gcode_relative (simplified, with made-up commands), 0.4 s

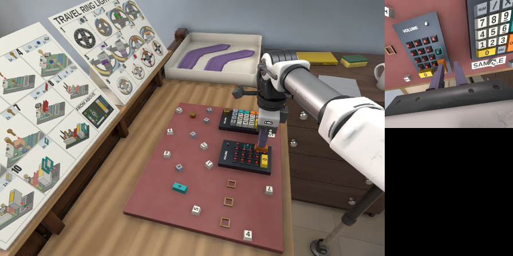R 568 -13 930, 1 2 -100, 2 -100 -2, 24. Camera 606 467 1387, 25 -70 -67, -96 -29 -6

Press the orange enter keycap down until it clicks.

G91 G1 X9.7 Y10.1 Z27.0 A-0.1 B-0.1 C-0.5 S23.7
